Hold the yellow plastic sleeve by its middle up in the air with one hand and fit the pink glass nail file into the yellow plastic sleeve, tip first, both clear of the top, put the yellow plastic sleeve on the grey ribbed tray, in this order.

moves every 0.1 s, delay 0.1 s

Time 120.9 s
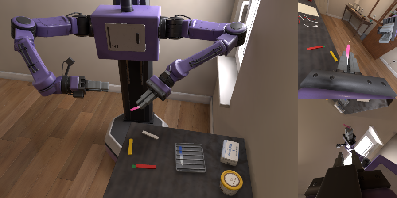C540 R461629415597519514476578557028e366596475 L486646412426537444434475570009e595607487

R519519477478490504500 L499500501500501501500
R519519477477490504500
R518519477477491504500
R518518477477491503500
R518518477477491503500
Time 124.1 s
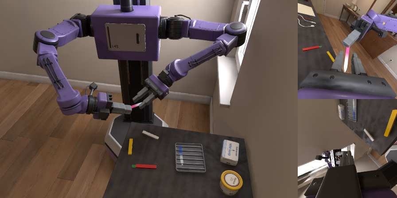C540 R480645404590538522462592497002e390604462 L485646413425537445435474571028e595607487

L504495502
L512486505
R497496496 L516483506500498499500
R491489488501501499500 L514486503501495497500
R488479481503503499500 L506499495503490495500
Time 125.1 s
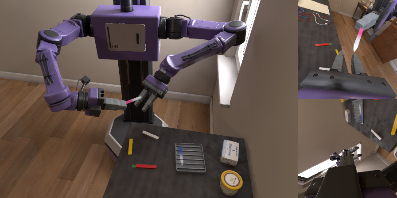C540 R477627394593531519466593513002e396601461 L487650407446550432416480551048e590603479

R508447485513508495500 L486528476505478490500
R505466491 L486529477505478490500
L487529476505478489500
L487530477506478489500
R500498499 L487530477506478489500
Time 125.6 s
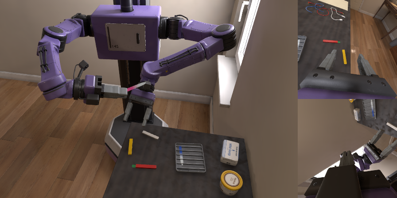C540 R480613390596525516472592526002e400599461 L482661397476561425403490522066e571599461

L487530478506479489500
L489525483505482491500
L493515490
L497507496501494497500
hold
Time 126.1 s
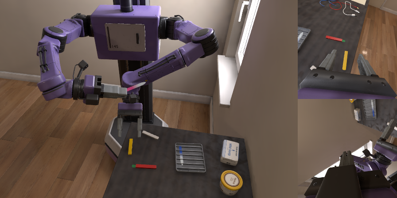C540 R479613390596525516472592526002e400599461 L478670391499567426400499501066e553599452

hold
hold
L499509498500500500461
L500517496
L500524494
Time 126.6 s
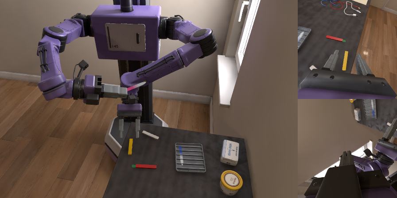C540 R480613390596525516472592526002e400599461 L478672390500567426400500500026e551600452

L500524494
L500522495
L500518496
L500515497
L500512498
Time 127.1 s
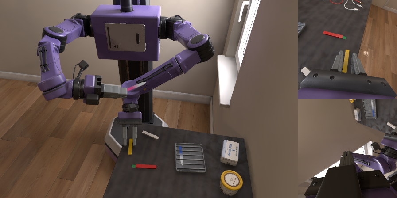C540 R480613390596525516472592526002e400599461 L478680388500567426400500500027e549605450

L500508499
L500504500
hold
hold
hold
L500500500500500500473
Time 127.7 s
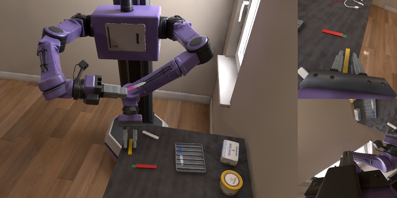C540 R480613390596525516472592526002e400599461 L478682388500567425400500500027e549607450

hold
hold
hold
L500497501500501500500
L501490502
L506483507501505502500
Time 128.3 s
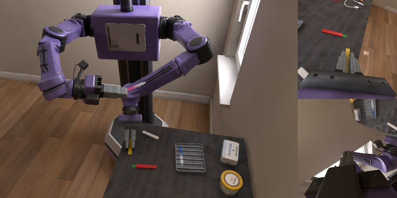C540 R480613390596525516472592526002e400599461 L478682388500567425400500500013e550606450

L513477515502510505500
L521474523503516507500
L525472529503520509500
L525469531503522510500
L523464530503522510500
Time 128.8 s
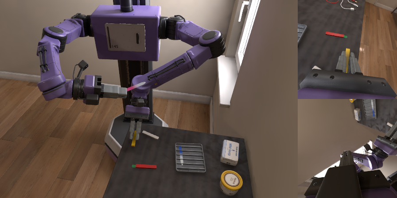C540 R480613390596525516472592526002e400599461 L485673395482568429402492517013e570602460

L520458528503523510500
L518452526503523510500
L516446524503523510500e543497552
L513441522503523511500
R492507500 L511436520503523511500
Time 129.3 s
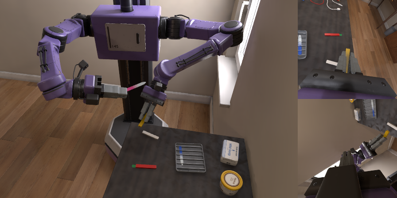C540 R480613390596525516472592526002e400599461 L493656406453567442413479545013e590600480

R478521499 L510433519503523511500
R471530500 L509432518503523511500
R475531503 L509431519503524511500
R488523508 L507442516503521510500
R504514513 L505461512
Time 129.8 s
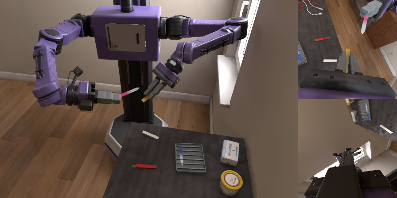C540 R472622390596525516472592526002e393602462 L497630413430561463435466567013e597601492

R511507514
R510502510
hold
hold
hold
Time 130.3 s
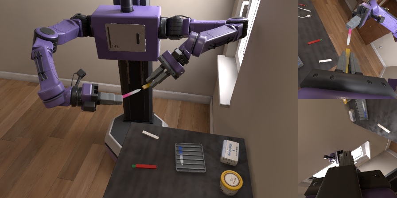C540 R475624394596525516472592526002e390600463 L498623416424558470443462573013e597601492

hold
R503500503500499500500
R505501505500498500500 L500500500
R507501507
R507501507500498500500
R507500506
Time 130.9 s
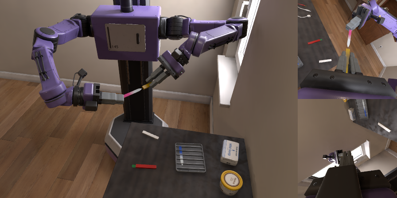C540 R476624396595525517471592525002e391600463 L498623415424558470443462572013e597601492

R506500505
R505500504
hold
hold
hold
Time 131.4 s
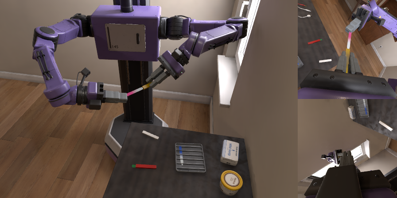C540 R478625397595525518471592525002e390600463 L498623416424558470443462572013e597601492

R505500504
R510500509e495499502
R516501514
R520501516
R522501518
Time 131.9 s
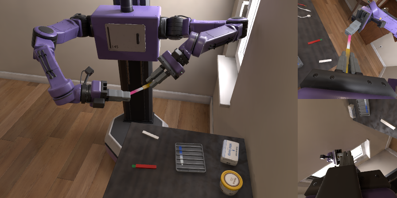C540 R482625401595525518471592525002e389599463 L498623416424558470443462572013e597601492

R523501519
R521501518
R518501516
R514501513
R511501509
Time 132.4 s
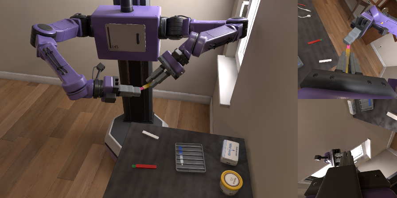C540 R491625408595525518471592525002e389597464 L498623416424558470443462572013e597601492

R507500506
hold
hold
hold
hold
R502500502500500500514
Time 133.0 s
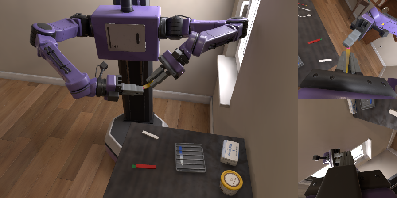C540 R492625409595525518471592525002e389596464 L498623416424558471443462572013e597601492

hold
hold
hold
R494500496
R483499488
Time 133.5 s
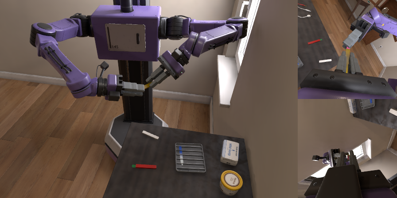C540 R492625409595525518471592525016e389596464 L498623416424558470443462572013e597601492

R470497483 L507507493499498499500
R458495482 L519522481497494495500
R449493486 L530535470495490492500
R441491491 L538543464494487490500
R447491496 L541546461494485490500
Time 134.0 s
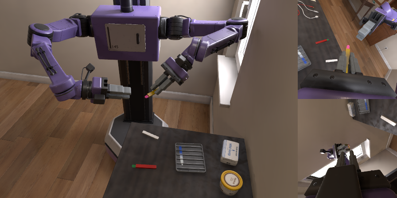C540 R476623403595525517471592525016e383597466 L505632408431561462435469569013e597603493

R464494499 L542547460494485490500
L542547460494485489500
L543547460494485489500
L543547460494485489500
L543547461494486489500
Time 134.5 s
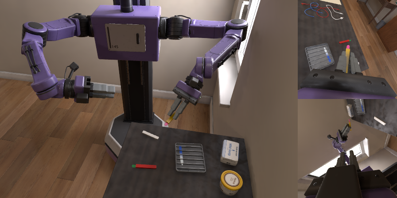C540 R467622402595525518471592525016e378597468 L522651392449566445418484556013e597605491

L542546461493486489500
L543546461493486489500
L536538468494488491500
L523524479
L511511490
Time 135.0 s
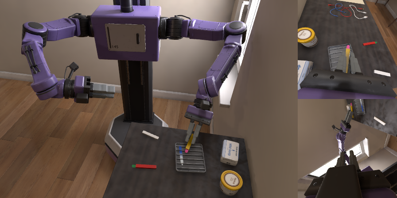C540 R467622402595525518471592525016e378597468 L537667378468567433409499542013e594606485

L503503497499498499500
hold
L500500500
hold
L500502500
L499511498
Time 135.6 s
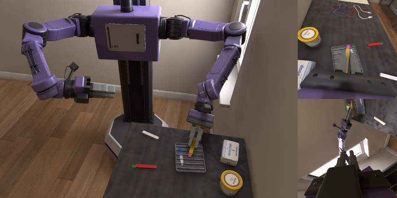C540 R467622402595525518471592525016e378597468 L538668377470567432408500540013e594606485

L498521496
L498527495
L498528495
L499523497
L499517498
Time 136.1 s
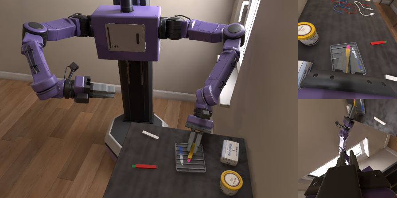C540 R467622402595525518471592525016e378597468 L537676376470567432408500540013e591607481

L499510499
hold
L500502500
hold
hold
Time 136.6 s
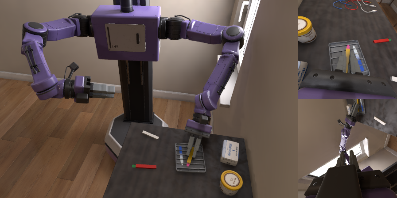C540 R467622402595525518471592525016e378597468 L537680375470567432408500540013e591608480

L500500501500500500511
hold
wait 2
L500498500
L501491501
L502481503
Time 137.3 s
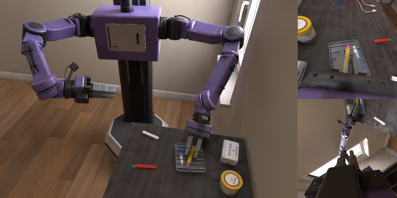C540 R467622402595525518471592525016e378597468 L537680375470567432408500540024e591608480

L503469507
L504459510e512496520
L505451514
L506447516500500500526
L507444517
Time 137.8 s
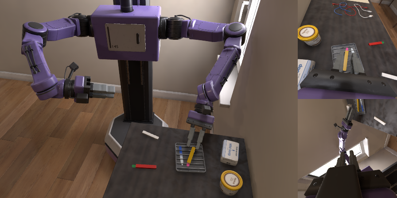C540 R467622402595525518471592525016e378596468 L539666379470566431408500540024e596606488

L507445516
L505460512
hold
hold
hold
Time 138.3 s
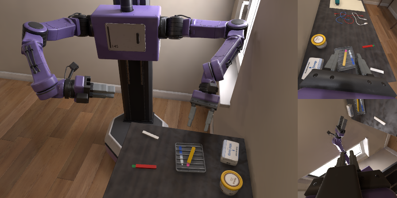C540 R467622402595525518471592525016e378596468 L541649384470566432408500540050e598606494

L500499500
hold
hold
hold
hold
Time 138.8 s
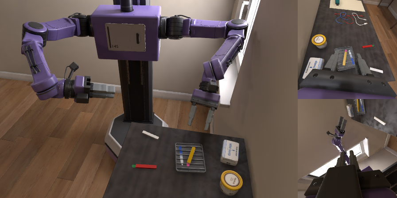C540 R467622402595525518471592525016e378596468 L541649384470567432408500540050e598606495

hold
hold
hold
hold
hold
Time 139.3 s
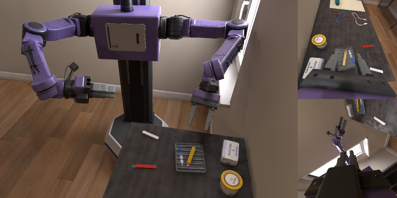C540 R467622402595525518471592525016e378596468 L541649384470567432408500540050e598606495

done
